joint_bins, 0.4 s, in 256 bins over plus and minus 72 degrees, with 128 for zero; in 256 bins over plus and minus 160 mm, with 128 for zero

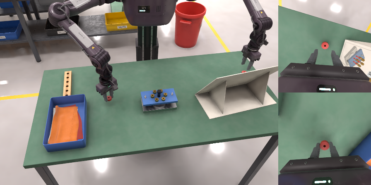R joints 87 50 -121 103 -57 -9 -81, 416 -245 905, 0 0 -100, 67 -75 0, 31. L joints 81 111 -114 94 -58 1 -1, 206 606 935, 0 0 -100, 96 28 0, 46. Torso joints 864. Base. Camera 1329 -88 1872, -70 1 -72, 3 100 -1

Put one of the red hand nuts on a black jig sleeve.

138 127 130 136 120 133 111 0 128 128 128 128 128 128 128 106 128 128 128 128
